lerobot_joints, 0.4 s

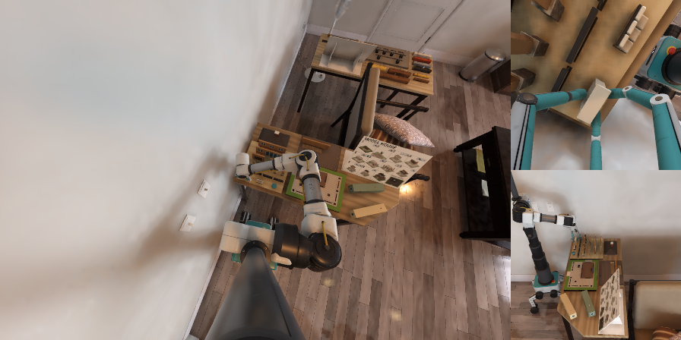R joints 74 -1 -118 94 70 -65 -69, 411 163 30, 0 0 -100, -99 14 0, 31, tips 0 -22 199, 19 11 198, -18 11 198. Torso joints 510. Base. Camera 32 8 1213, 35 7 -93, 20 -98 0
{"j1.pos": 74.2, "j2.pos": -1.1, "j3.pos": -118.1, "j4.pos": 93.6, "j5.pos": 70.5, "j6.pos": -64.7, "j7.pos": -68.6, "grip.pos": 18, "thumb_x.pos": 0.0, "thumb_y.pos": -22.5, "thumb_z.pos": 198.7, "index_x.pos": 18.7, "index_y.pos": 11.0, "index_z.pos": 198.3, "middle_x.pos": -18.5, "middle_y.pos": 11.0, "middle_z.pos": 198.3, "t1.pos": 509.8, "forward.pos": 0.0, "left.pos": 0.0, "turn_left.pos": 0.0}

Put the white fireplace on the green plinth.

{"j1.pos": 74.2, "j2.pos": -1.1, "j3.pos": -118.1, "j4.pos": 93.6, "j5.pos": 70.4, "j6.pos": -64.6, "j7.pos": -68.6, "grip.pos": 3, "thumb_x.pos": 0.0, "thumb_y.pos": -9.6, "thumb_z.pos": 195.5, "index_x.pos": 3.7, "index_y.pos": 2.1, "index_z.pos": 193.9, "middle_x.pos": -3.5, "middle_y.pos": 2.0, "middle_z.pos": 194.0, "t1.pos": 509.9, "forward.pos": 0.0, "left.pos": 0.0, "turn_left.pos": 0.0}
